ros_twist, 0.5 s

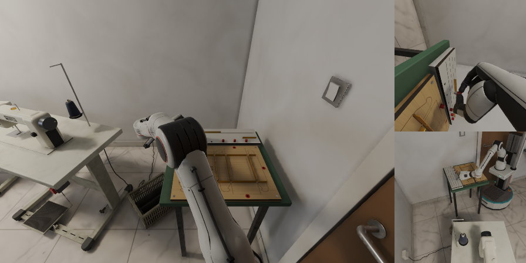R 734 -137 890, -28 -78 -56, 93 -37 4, 0, tips 25 53 154, 26 82 157, 9 64 91, -15 60 81, -31 59 74. Base. Head -23 36. Camera 23 123 1473, 74 -32 -59, -39 -92 0

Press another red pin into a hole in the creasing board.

twist: {linear: {x: 0.042, y: -0.004, z: -0.039}, angular: {x: -0.18, y: 0.04, z: -0.06}}
gripper: {position: 0.000}
thumb: {thumb_x: 0.000, thumb_y: 0.000, thumb_z: 0.000}
index: {index_x: 0.000, index_y: 0.000, index_z: 0.000}
middle: {middle_x: 0.000, middle_y: 0.000, middle_z: 0.000}
ring: {ring_x: 0.000, ring_y: 0.000, ring_z: 0.000}
little: {little_x: 0.000, little_y: 0.000, little_z: 0.000}
cmd_vel: {linear: {x: 0.000, y: 0.000}, angular: {z: 0.000}}
head: {pan: 0.00, tilt: 0.00}
